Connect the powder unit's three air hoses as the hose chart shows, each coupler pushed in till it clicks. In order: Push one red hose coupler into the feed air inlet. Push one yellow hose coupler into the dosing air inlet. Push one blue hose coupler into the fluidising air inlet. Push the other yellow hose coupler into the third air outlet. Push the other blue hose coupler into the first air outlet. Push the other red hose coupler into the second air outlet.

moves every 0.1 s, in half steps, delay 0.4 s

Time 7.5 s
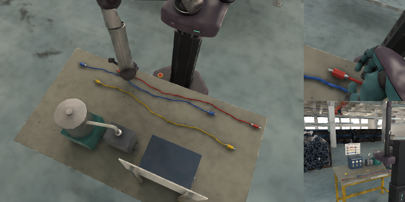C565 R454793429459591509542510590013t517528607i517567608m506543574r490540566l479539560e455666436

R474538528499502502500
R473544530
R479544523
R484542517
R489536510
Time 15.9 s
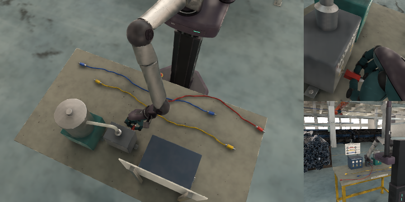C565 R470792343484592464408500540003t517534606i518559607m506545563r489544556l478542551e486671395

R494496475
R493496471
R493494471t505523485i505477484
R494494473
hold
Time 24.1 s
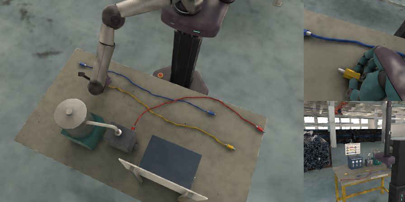C565 R416805417460591512548510587002t518535606i519559606m506544568r491540561l479539555e456690433

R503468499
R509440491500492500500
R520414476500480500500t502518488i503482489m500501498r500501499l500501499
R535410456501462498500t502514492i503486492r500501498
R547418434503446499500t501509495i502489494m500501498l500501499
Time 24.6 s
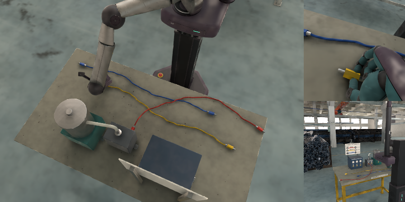C565 R416804417460591512548510587002t518535606i519559606m506544564r490541557l479541552e456689433

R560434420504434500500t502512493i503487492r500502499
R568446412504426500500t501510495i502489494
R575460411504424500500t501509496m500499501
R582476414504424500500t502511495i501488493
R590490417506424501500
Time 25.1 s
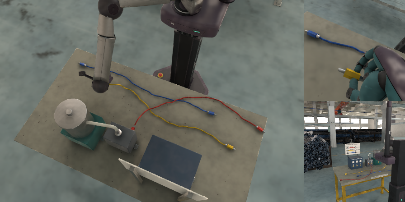C565 R420790411459591505532510594003t518535605i518559607m506546562r490542555l478542550e456674432

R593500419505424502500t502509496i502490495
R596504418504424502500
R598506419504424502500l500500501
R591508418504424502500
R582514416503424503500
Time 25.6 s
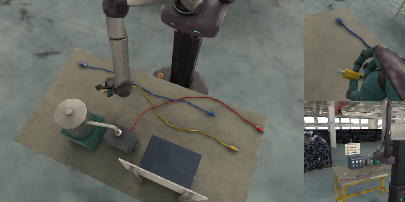C565 R434783392461591487481506598003t518534606i521559607m507545562r490543555l478542550e464663421

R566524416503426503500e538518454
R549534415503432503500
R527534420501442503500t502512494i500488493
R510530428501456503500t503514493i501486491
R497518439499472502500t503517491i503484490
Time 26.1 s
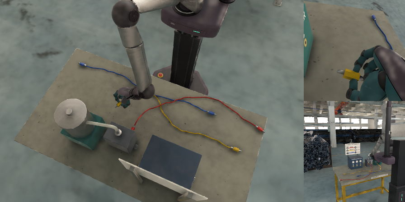C565 R454785372473591470430502571003t518534606i520559607m506545562r490543555l478542551e474661408

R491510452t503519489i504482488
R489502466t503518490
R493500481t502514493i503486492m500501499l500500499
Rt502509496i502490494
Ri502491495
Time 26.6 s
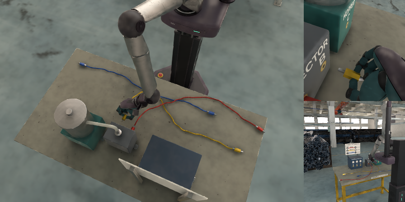C565 R458791357482591464410500544003t518534606i518559607m506545562r490543555l478542551e479666402

Rt501509496m500500501l501500500
R499498502
hold
hold
R497502497
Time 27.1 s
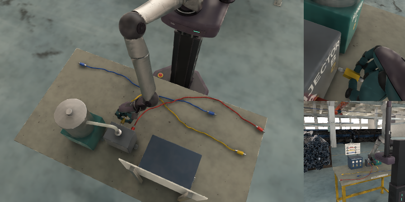C565 R457792353483591463410500543004t519534606i519559607m506546561r490543555l477542550e479668401

R493506490
R493506486
R491504485
R492498488503498499500
R493496490505496498500
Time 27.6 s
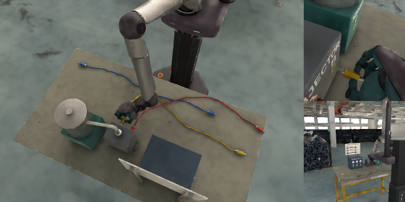C565 R457792353483591463410500543004t519534606i519559607m506546562r490543555l478542550e479668401

hold
hold
R499496497500498500500t502512495i502488493m500499500r500500501l500500501
Rt502514493i503486491
Rt502517491i503484489
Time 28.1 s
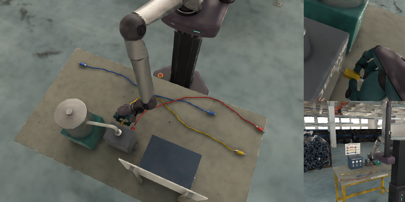C565 R455792350484592465409500542004t519534606i519559607m506546562r490543555l478542550e479669400

Rt503519489i504482487
Rt503521488i505480486
R497496497500498500500t503522487i505479485
R497494492503496499500t503524486i505478484
R494492489505494498500
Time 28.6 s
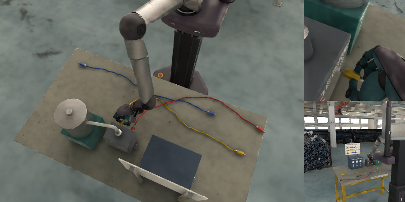C565 R455792350484592465409500541003t518534606i518559607m506545562r490543556l478542551e479669400

R494492484
R493494481503496499500
R495496482
R496494479
R495494476t504522487
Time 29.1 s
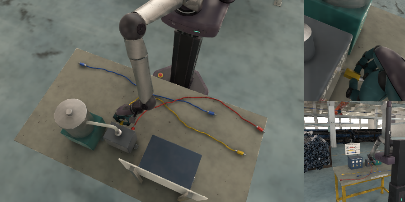C565 R455792349486593466408500539002t518535606i518559607m506545562r490543556l478542551e479669401

R497494472
R496494470t504522486i505477485
R496494470
R497494472
hold
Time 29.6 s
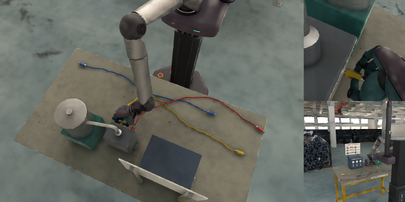C565 R454792348486594467408500539001t516536605i518560607m506545562r490543556l478542551e479669400

hold
R500496491
R501496498
R500496504
R501496507t505517490i504481488
R499496506t501506497i501493497
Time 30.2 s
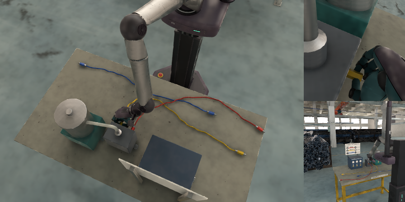C565 R454792347486593467408500539001t514537604i518560608m506545562r490543556l478542551e480670400

Rt499499500i500501500
R500496504t499497500i500503500
Rt499496500i500504500
R500498504t500491500i499508499m500499505r500498503l501498502
Rt502491501m500499506r500499503l500499503
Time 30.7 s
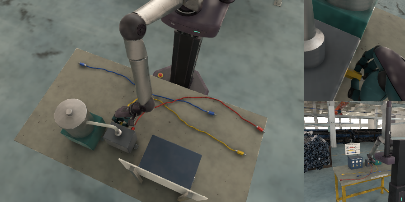C565 R454792347486593467408500538001t515536605i518560608m506545562r490543556l478542551e479669400

Rt502495501i499503500m500500507r500498506l500499504
Rt502499501m500500506r500499504l500499503
Rm500500505l501498504
R500494504r500500502
R502474514500502500500m500500502l501499503
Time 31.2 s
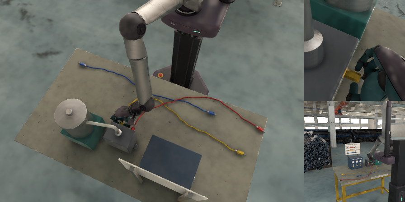C565 R454791348486593467407500538013t514528605i517567608m506544565r490542558l478541552e479669401

R499450530500506500500r500500502
R486438561498520499500r500500502
R468440591498534499500
R449456613497548497500r500499501
R439470622497554497500
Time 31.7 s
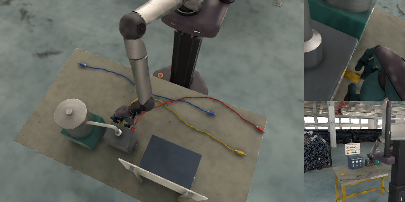C565 R454791348486593467408500538016t517525607i517569608m506544574r490541564l479539558e479668401

R433480625496560498500e455478561
R431484629496560498500
R429488628496562498500
R427492627496562498500
R425500624496562498500
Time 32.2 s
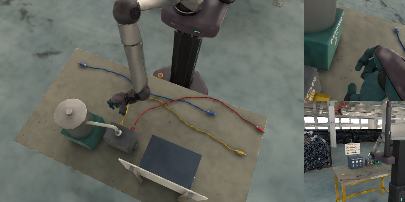C565 R447780365480593469419502558016t517525607i517569608m506544574r490540566l479538559e474656409

R422508621497562501500
R418514619497560501500
R417520616497560501500
R414522617496560500500
R415522615495562502500
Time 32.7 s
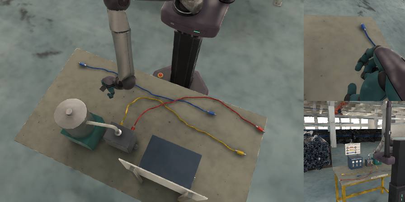C565 R434778388470593476446504584016t517525607i517569608m506544574r490540566l479538559e466654422

R415526615497562503500
R416528614497562503500
R420536611497560503500
R424540606497558503500
R435538591497548503500
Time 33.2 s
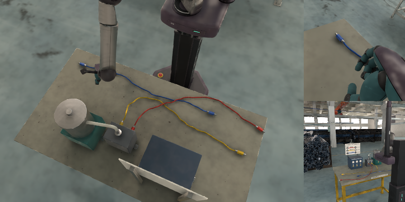C565 R416782415462592490490507599016t517525607i517569608m506544574r490540566l479538559e458659435

R450532572499538502500
R469520545499524502500
hold
hold
hold
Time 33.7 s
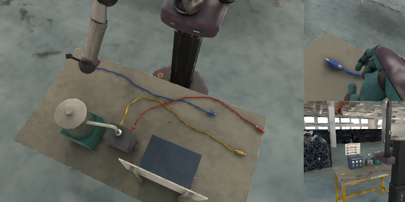C565 R399790437459591504531509595016t517525607i517569608m506544574r490540566l479538559e452672446

hold
R490516513499498502500
R479536523499496502500
R472550529
R473554525499496502500
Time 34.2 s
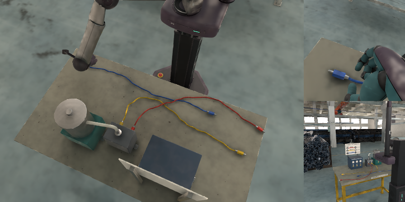C565 R395792443459591508540510591016t517525607i517569608m506544574r490540566l479538559e451677449

R481550518
R488544512
R493530506
hold
Rt501505500i501496501
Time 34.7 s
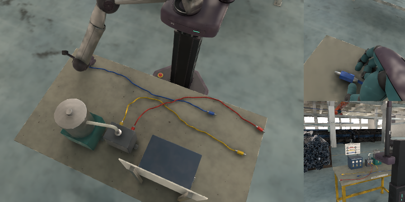C565 R391800447459591507539511592016t517525607i517569608m506544574r490540566l479538559e451684450

Ri500496501
hold
Rt500502500i500497502
Rt500502500i500497502
Rt500502500i500497502
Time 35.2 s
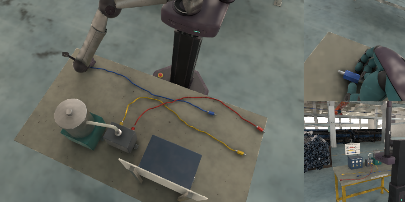C565 R389804448458591507538510592012t517528607i518566607m506544574r490540566l479538559e451691449

Rt500498500i500499501
Rt501508496i501493497m500500499r500501499l500501499
Rt502518490i503485491m500500497r500500497l500501498
Rt503525485i504480487m500500497l501500497
Rt503523487i504482489m500500497r500500497l501500497
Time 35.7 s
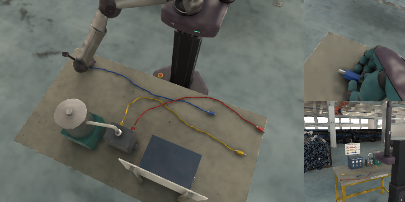C565 R389804448458591507538510592006t518531607i518561607m506544574r490540566l479538559e451691449

Rt503523486i504480488m500500497r500500497
Rm500500497r500500497l500500498
Rm500500497r500500497l500500498
Rm500500497l500501498
Rm500500497r500501497l500501498
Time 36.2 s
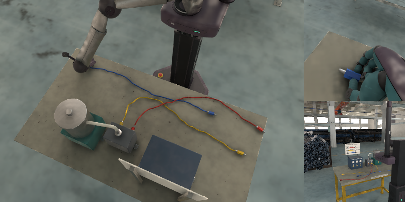C565 R389805448458591507538510592003t518534606i519559605m507544570r490540562l479539556e451691449

hold
R503490499m500500497l500501498
R503466499498498499500m500501498r499501499
R506438487498492499500
R512416468500480500500t502518488i504482489m500501499r499501499l500501499
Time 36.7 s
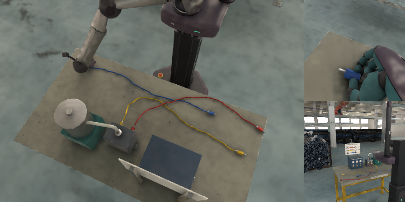C565 R389805448458591507538510592002t518535606i519559606m507544565r491541558l479540553e451691449

R521414439503464499500t501514492i503485492m500501498r500501499
R527424411504450500500t500510495i502489495r500501498l500501499
R531436391504438500500t501509495i502490496r500501499
R536448380504432500500t501511494i502489495m500500501r500501500
R546458378504428500500t501510494i502490495
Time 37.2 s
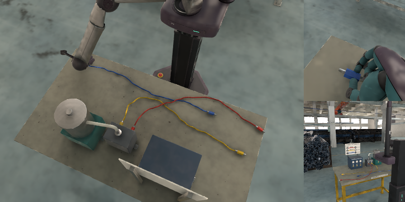C565 R390796445458591504532511594003t518534606i518559606m507545563r490542556l478542551e451682450

R559470379506426501500l500500501
R572484383505426502500t501510495
R581494387505426502500
R589502391504428502500
R590506393504428502500
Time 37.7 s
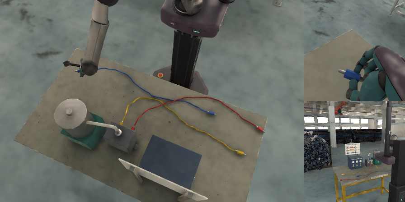C565 R395785424459591491494508600004t518534606i518559606m507546562r490543555l478542550e454666441

R587512394504430502500
R577516397503430503500
R562522401503434503500e522514455
R544532406503438503500e515530463
R526534413501450503500
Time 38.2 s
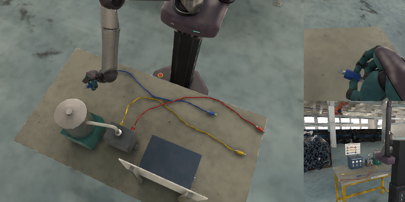C565 R412784398469591474442503581004t517533606i519559606m507546562r490543556l478542551e460659429

R510530423501462503500t502513493i502488494
R499520438499476502500t502515491i502486492
R492510450t502518490i503484491
R490502465t502514492i501488493l501500499
Rt502510495i498491496
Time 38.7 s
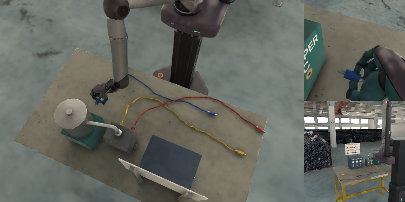C565 R422789378480591465413500550004t517533606i519559606m507546562r490543556l478542551e465662419

Rt503510495
R501498498i501491495
hold
hold
R496500494
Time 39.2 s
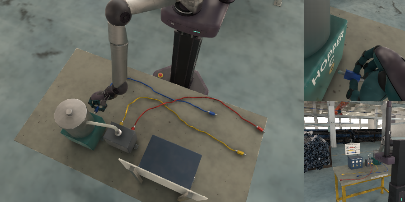C565 R421791370482591463410500543004t517533606i519559607m507546562r490543556l478542550e466666416

R492502488
R492502483
R494502484
R496500485500498500500
R495498487503498499500
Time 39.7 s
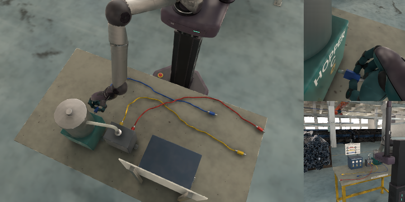C565 R421791369482591463410500543004t518533606i519559607m507546562r490543556l478542550e466667416

hold
Rt502512494i501489495l500500501
Rt503514492i502487493
Rt503517491i503485492
Rt504519489i504483490
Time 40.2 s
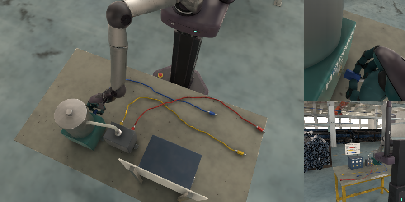C565 R419792366483592464409500542004t518533606i519559606m507546562r490543556l478542550e467668414

Rt504521487i504481488
R500496496t504523485i505480486
R498496490500498500500t504525485i505478486
R497494488503498499500
R497494483
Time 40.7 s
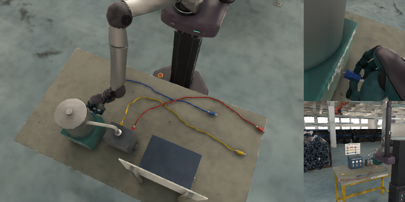C565 R419792365483592464409500542004t517534606i518559606m507546562r490543556l478542551e467668414

R497496481
R496496479500498500500
R497496477i506477484
R496496474
R496496470
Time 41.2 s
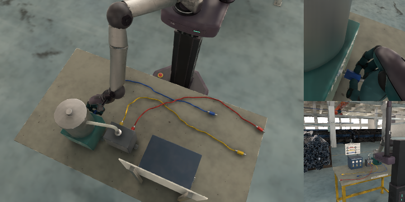C565 R418792364484592465409500542003t517534606i518559607m507546562r490543556l478542551e467669414

R498496466
R497494468
R498494471
Rt507522487i505477484
hold
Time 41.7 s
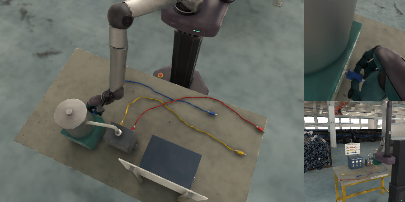C565 R418792363484592465409500542002t515536605i518559607m507546562r490543556l478542551e467670413

hold
hold
R502494472
R503492473
R506492472
R508492473
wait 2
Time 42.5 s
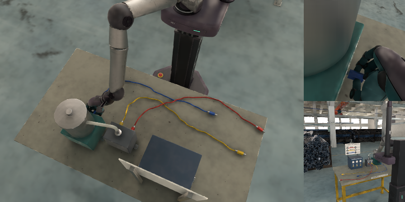C565 R418792363484592465409500542001t512537604i518560608m507546562r490543556l478542551e468670413

hold
R505496489
R503496497
R500496504
R499498508t505516491i504481488
Rt501506497i501493497
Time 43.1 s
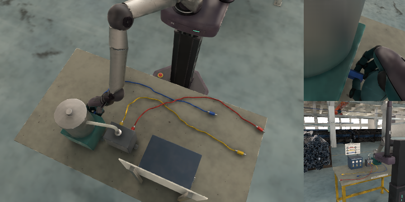C565 R418792362484592465409500542001t513537604i518561608m507546562r490543556l478542551e468670412

R499496506t499499500i500501500
Rt499497501i500503500
R500498504t499496501i499504500
Rt501491502i499508499m500499505r500498504l501498503
Rt502490502i499506499m500499506r500499504l501497504
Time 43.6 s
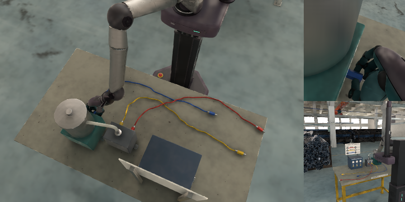C565 R418792362484592465409500541003t514535605i518560608m507546562r490543556l478542551e468669413

Rt503494500m500500506r500498506l500499503
Rt502499499m500500506r500500504l500499502
Ri500499500m500499505r500500503l500500502
R504492502m500499504r500500502
R511472509r500500502l500500502
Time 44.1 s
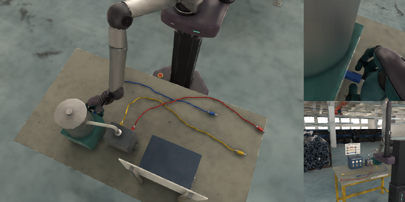C565 R417792363484592465409500541017t515525607i517569607m507545567r490542560l479540554e467669414

R524450515500496500500r500500502
R559440515500488500500l500500502
R593444507498478499500r500499501
R624460497498470499500r500499501e520440500
R638476490499466497500l501500501
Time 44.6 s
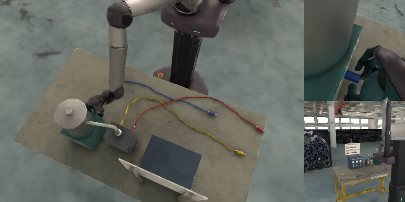C565 R418790363484592465409500541016t517525606i517568607m507544574r490541564l478540557e467668414

R645486484499464497500
R644490481499464497500
R646490482499464497500l500499501
R646490482499464497500e526488477
R646490482499464497500e527492475
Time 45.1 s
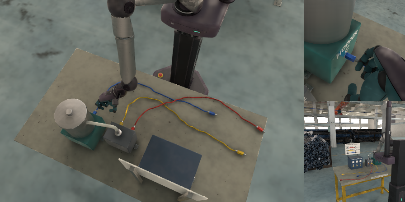C565 R439781363491592462403501525016t517525606i517568607m507544574r490540566l479540559e471655414

R646492482499464497500e531496470
R645492480499464497500e534498467
R645494480500464496500e538502464
R643496474500464496500e541506462
R643500470500462496500e546512457
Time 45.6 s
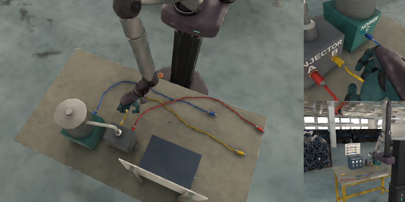C565 R468779359502592461400502500016t517525606i517568607m507544574r490540566l479539560e476651410

R641506465499462497500e549518454
R641508460499464497500e554522452
R640512457501464498500e557524451
R640512456501464498500
R638512457502464496500
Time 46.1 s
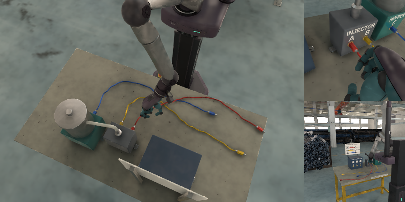C565 R498778353514592463403504475016t517525606i517568607m507544574r490540566l479539560e484652402

R638512457500464496500
R639512455500464496500
R639512455499464497500
R639512455501464498500e572526467
R639512455501462498500e570528470
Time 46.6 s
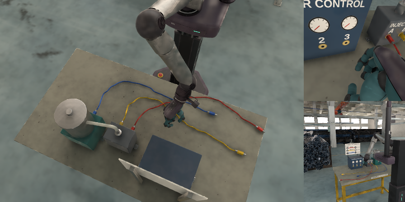C565 R523781345523592468411506454016t517525606i517568607m507544574r490540566l479539560e496656392

R638514457501462498500
R638516457502464496500
R638520457502464496500
R638524457502464496500
R635528458501464498500
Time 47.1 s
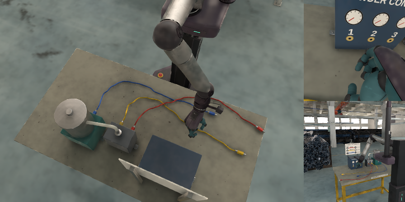C565 R554784334533592476428508431016t517525606i517568607m507544574r490540566l479539560e510661385

R630528460501464498500
R610524464501470498500e572544491
R587518471501476498500
R553510484
R527504493498492499500
